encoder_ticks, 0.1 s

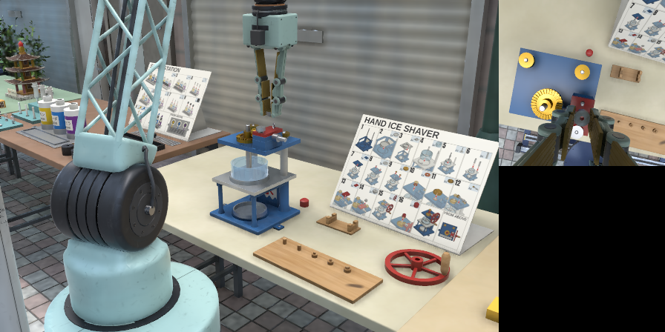R joints 72 19 108 0 52 -166, 231 -625 345, 0 0 -100, -100 -6 0, 23. Torso joints 31. Base. Camera -679 415 686, 65 -68 -35, -73 -68 -3
2870,2270,3282,2050,2640,159,23,31,0,0,2048

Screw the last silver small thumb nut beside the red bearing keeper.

2871,2285,3276,2050,2632,159,0,31,0,0,2048
